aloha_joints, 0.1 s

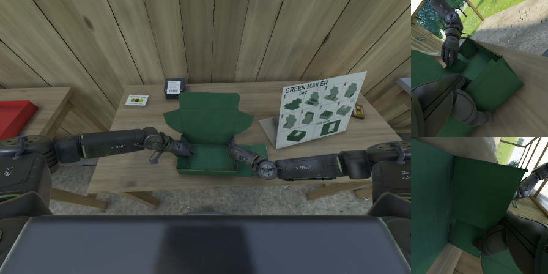R joints 60 53 -121 111 -69 -38 60, 446 -125 882, 90 7 -43, -5 100 6, 0, tips 12 33 103, 18 42 105, 4 42 105, -10 38 102, -23 40 92. L joints 58 48 -98 104 -99 31 135, 407 101 846, 14 -1 -99, 2 100 0, 33, tips 13 -18 104, 17 -62 105, 3 -65 105, -11 -61 102, -23 -62 92. Torso joints 818. Base. Head 0 58. Camera 119 0 1474, 53 0 -85, 0 -100 0
[1.018, 0.843, -1.714, 1.808, -1.734, 0.534, 2.360, 0.41, 0.013, -0.018, 0.104, 0.017, -0.062, 0.105, 0.003, -0.065, 0.105, -0.011, -0.061, 0.102, -0.023, -0.062, 0.092, 1.051, 0.926, -2.108, 1.931, -1.207, -0.664, 1.048, 0.00, 0.012, 0.033, 0.103, 0.018, 0.042, 0.105, 0.004, 0.042, 0.105, -0.010, 0.038, 0.102, -0.023, 0.040, 0.092, 0.818, 0.000, 0.000, 0.000, 0.000, 1.011]

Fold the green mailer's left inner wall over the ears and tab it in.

[1.015, 0.837, -1.716, 1.797, -1.734, 0.533, 2.355, 0.19, 0.013, -0.027, 0.103, 0.017, -0.056, 0.104, 0.003, -0.061, 0.104, -0.011, -0.059, 0.102, -0.023, -0.060, 0.092, 1.058, 0.922, -2.106, 1.917, -1.196, -0.636, 1.067, 0.00, 0.020, 0.072, 0.075, 0.014, 0.015, 0.089, 0.004, 0.029, 0.097, -0.009, 0.033, 0.099, -0.023, 0.040, 0.091, 0.817, 0.000, 0.000, 0.000, -0.002, 1.010]
